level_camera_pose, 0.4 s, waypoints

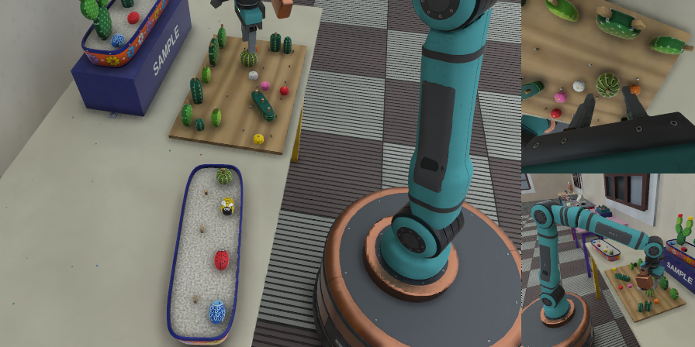R -35 738 1075, 0 100 0, -31 0 95, 50. Camera 1583, 0 78 62, 100 0 0
R491685519500600500469500595050

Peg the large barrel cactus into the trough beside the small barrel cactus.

R491686519500600500469500595065
